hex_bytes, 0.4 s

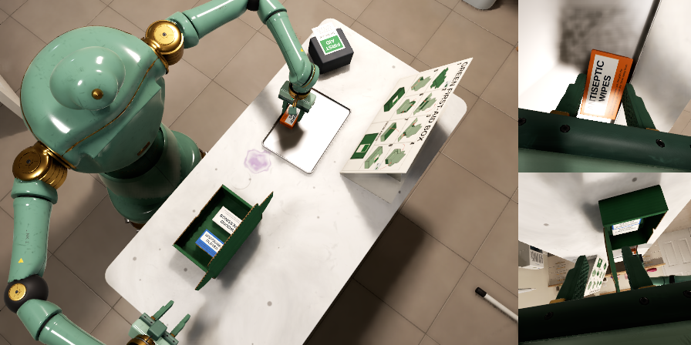R -223 1167 -11, 45 66 60, -80 -1 61, 45. L 101 1322 629, -10 98 -15, -86 -2 51, 48. Base. Camera 2093, -1 95 30, 100 1 0

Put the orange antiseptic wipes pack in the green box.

80080080080080080096CA9A7F85DF8527F962EA77800800800
